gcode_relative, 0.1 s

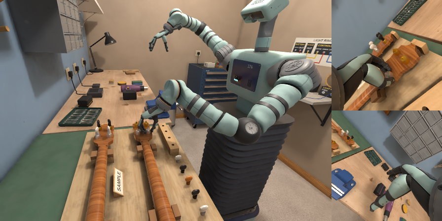R 465 -314 358, 0 0 -100, 100 0 0, 81, tips 13 -10 103, 18 89 104, 3 90 105. L 598 109 69, 0 0 -100, -100 -1 0, 17, tips 13 -27 103, 20 -55 105, 6 -57 104. Base. Camera 697 663 423, -26 -87 -42, -96 27 6

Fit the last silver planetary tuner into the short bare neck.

T2 G91 G1 X0.1 Y0.4 Z4.6 A0.0 B0.0 C0.0 S17.8
